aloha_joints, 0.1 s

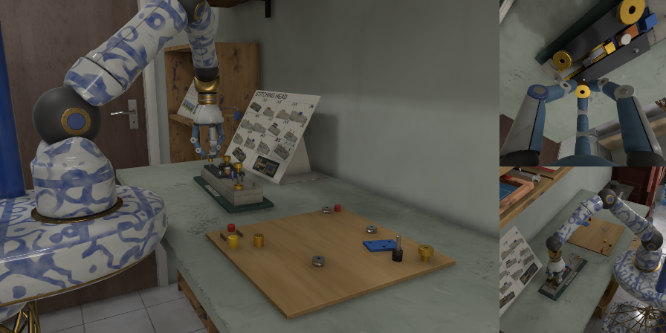R joints -11 44 44 90 -35 59 -137, 450 336 101, 1 1 -100, -92 -38 -1, 20, tips 0 -18 146, 15 9 146, -16 9 146. Torso joints 586. Base. Camera 39 -784 351, 42 87 -24, 90 -44 -1
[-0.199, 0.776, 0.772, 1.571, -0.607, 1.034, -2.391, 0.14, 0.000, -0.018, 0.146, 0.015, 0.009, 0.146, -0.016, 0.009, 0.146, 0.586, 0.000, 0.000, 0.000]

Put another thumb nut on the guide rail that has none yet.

[-0.202, 0.780, 0.768, 1.579, -0.612, 1.022, -2.385, 0.04, 0.000, -0.006, 0.140, 0.000, 0.000, 0.137, 0.001, -0.002, 0.137, 0.586, 0.000, 0.000, 0.000]
